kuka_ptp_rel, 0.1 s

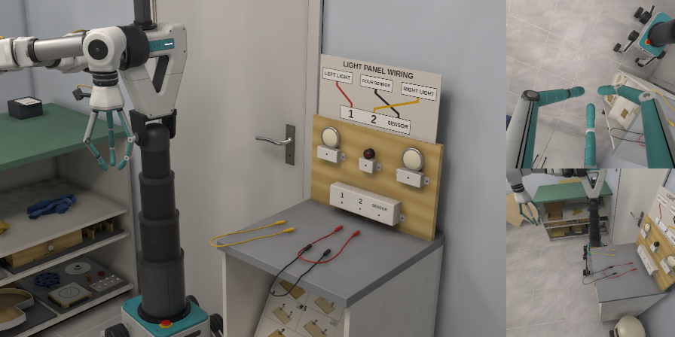R joints 116 75 -103 119 102 -98 -46, 464 -401 337, 0 0 -100, 0 100 0, 26, tips 0 -18 199, 17 10 199, -17 10 199. Torso joints 496. Base. Camera 1917 -1134 927, -73 59 -35, 63 78 0

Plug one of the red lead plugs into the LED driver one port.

PTP_REL {A1 0.01, A2 -0.02, A3 0.01, A4 0.03, A5 0.01, A6 -0.01, A7 0.06}
GRIP(26.0)
SET_base({forward -0.1, left -1.3, turn_left 1.98})
